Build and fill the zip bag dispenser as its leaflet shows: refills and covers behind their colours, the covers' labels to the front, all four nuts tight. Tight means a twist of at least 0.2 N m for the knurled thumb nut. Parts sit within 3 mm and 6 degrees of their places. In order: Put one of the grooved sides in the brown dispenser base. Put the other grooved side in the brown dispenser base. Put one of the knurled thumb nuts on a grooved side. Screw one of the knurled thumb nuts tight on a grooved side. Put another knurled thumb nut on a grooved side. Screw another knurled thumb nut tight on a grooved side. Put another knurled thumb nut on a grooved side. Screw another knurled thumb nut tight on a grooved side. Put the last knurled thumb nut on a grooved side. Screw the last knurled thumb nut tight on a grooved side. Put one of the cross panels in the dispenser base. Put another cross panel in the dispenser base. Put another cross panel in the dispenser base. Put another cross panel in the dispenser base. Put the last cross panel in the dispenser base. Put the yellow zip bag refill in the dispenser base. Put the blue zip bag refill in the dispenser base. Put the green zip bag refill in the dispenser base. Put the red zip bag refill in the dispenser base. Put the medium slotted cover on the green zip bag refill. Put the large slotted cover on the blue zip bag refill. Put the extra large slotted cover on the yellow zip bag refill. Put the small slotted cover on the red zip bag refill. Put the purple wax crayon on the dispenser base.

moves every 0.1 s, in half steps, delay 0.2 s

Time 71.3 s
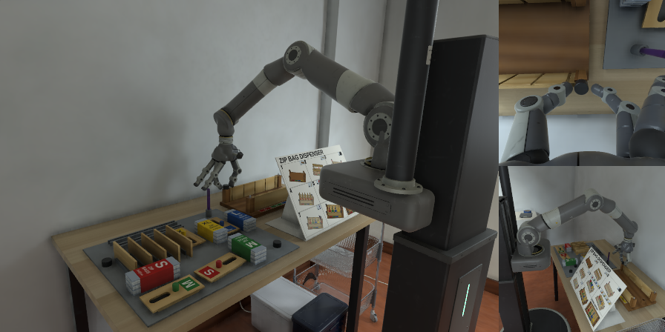C514 R478597572499600500428500430033t500471676i530624658m500528679r470625657e546475522

hold
hold
R500500500500500500500
R498500499
hold
hold
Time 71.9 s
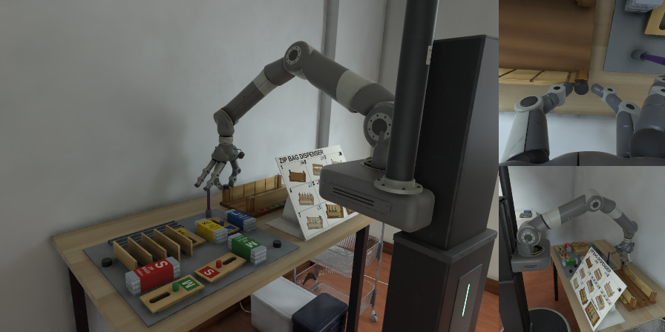C514 R478597572500600500429500430033t500471676i530624658m500528679r470625657e546475522

hold
Rt500505500m500494499
R500498500500502500500
Rt500505500m500494500
R498500499500508500500t500499500m500495500
R500500497500530500500t500499500m500495500
R501500498500556500500t500503499m500497499
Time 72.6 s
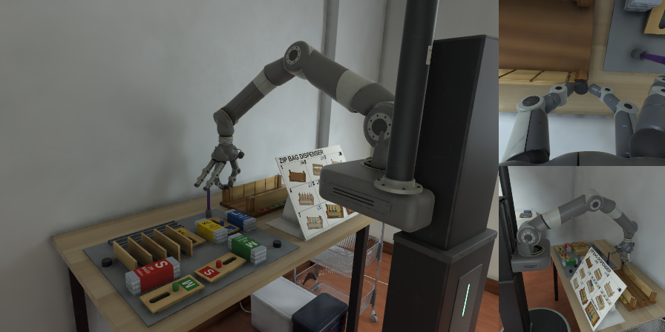C514 R478596572500600500428500431025t500474676i530624658m500522678r470625657e546475522

R500500500500580500500t500508498i500498501m500494498r500496503
R502500501500598500500t500512497i500494505m500490496r500493506
R500500500500604500500i500491507m500489496r500493506
R502500501500604500500i500493505m500487495r500492506
R500500500500604500500i500495503r500492506
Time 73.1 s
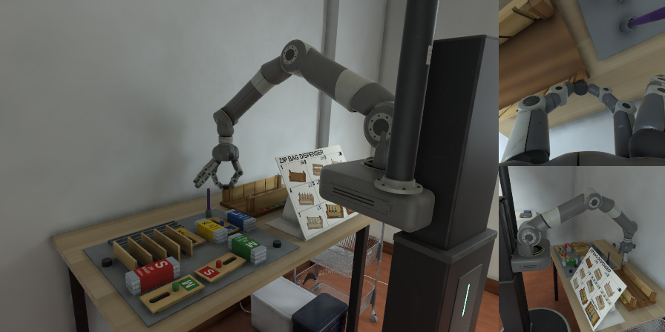C514 R478597571500600500400500493022t500475676i530617664m500520678r470620661e541474517

R498500499500606500500i500499501r500492506
R500498500500606500500i500501499r500492505
R500500500500604500500r500492505
R498500499499604502500r500493504
R500500497499604502500r500492504
